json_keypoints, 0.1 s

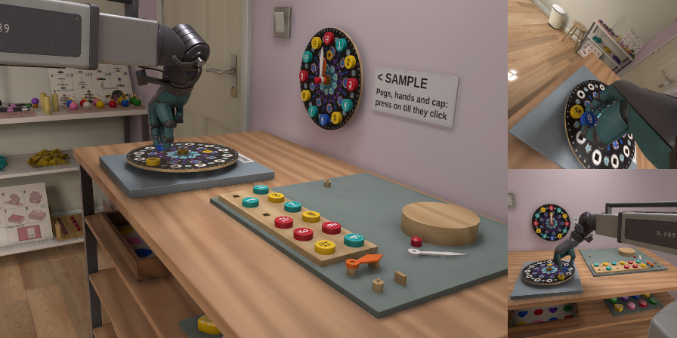R 604 268 93, 1 -2 -100, 8 100 -2, 23, tips 15 27 122, 24 64 123, 6 65 122, -8 29 64, -17 31 56. Base. Camera 137 -738 350, 55 79 -27, 82 -57 2
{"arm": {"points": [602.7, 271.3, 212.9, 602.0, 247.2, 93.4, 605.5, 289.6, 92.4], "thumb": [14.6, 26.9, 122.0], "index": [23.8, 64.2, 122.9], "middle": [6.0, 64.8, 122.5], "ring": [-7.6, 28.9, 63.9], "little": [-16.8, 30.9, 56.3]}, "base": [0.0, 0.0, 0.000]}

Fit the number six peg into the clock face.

{"arm": {"points": [593.0, 300.6, 212.6, 597.6, 285.8, 92.8, 590.3, 312.5, 92.4], "thumb": [16.7, 47.8, 115.0], "index": [22.0, 53.2, 120.1], "middle": [5.6, 55.0, 119.0], "ring": [-8.0, 29.2, 62.5], "little": [-16.6, 30.9, 57.5]}, "base": [0.1, 0.0, 0.000]}
